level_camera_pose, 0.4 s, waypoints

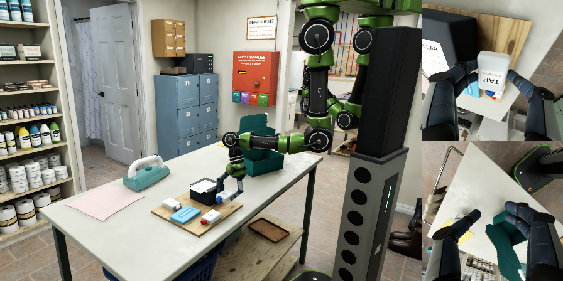R 569 346 1730, 0 100 0, 5 0 -100, 40, tips 0 -29 146, 12 28 146, -12 28 146. L 70 589 1127, -33 94 -2, 76 26 -59, 45, tips 0 31 145, 12 -31 147, -12 -32 146. Base. Camera 671, 0 29 96, 100 0 0
R642586682500600500505500400040t500500500i500500500m500500500 L517647532467594498576526441045t500500500i500500500m500500500 B500500500

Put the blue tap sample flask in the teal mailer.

R642586683500600500505500400040 L507616561441579519538548421031t500487497i500510498m500510498
